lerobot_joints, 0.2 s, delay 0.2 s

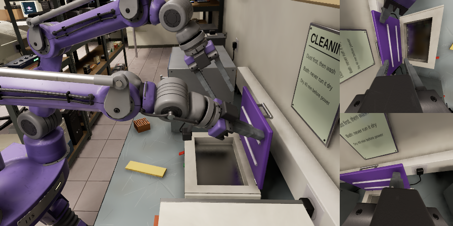R joints -13 24 90 20 25 1, 719 34 267, 79 35 -50, 16 -91 -37, 0. L joints -5 19 67 -10 53 -71, 626 150 323, 50 8 -86, -85 -14 -51, 43. Torso joints 288. Camera 632 -465 595, -22 85 -49, 97 23 -4
{"right_j1.pos": -13.3, "right_j2.pos": 24.4, "right_j3.pos": 90.3, "right_j4.pos": 19.7, "right_j5.pos": 24.6, "right_j6.pos": 0.7, "right_grip.pos": 0, "left_j1.pos": -5.3, "left_j2.pos": 19.2, "left_j3.pos": 66.9, "left_j4.pos": -10.1, "left_j5.pos": 53.2, "left_j6.pos": -71.3, "left_grip.pos": 54, "t1.pos": 288.0}

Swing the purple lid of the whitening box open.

{"right_j1.pos": -13.7, "right_j2.pos": 27.7, "right_j3.pos": 91.6, "right_j4.pos": 18.5, "right_j5.pos": 19.5, "right_j6.pos": 2.2, "right_grip.pos": 0, "left_j1.pos": -3.9, "left_j2.pos": 10.4, "left_j3.pos": 72.1, "left_j4.pos": -8.7, "left_j5.pos": 53.4, "left_j6.pos": -73.1, "left_grip.pos": 100, "t1.pos": 288.0}
